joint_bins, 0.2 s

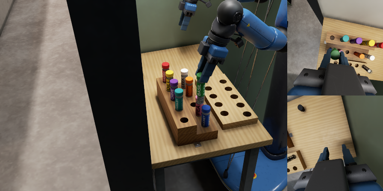R joints 9 -23 136 0 -96 0, 341 -256 174, 29 -4 -96, -15 -99 0, 44. L joints 16 2 127 7 -110 -15, 464 302 250, 35 -1 -94, -4 -100 0, 29. Torso joints 843. Base. Camera 808 1117 832, -14 -79 -60, -97 23 -8

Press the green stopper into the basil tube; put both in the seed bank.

129 127 128 128 128 128 120 128 140 106 128 139 127 55 128 128 128 128
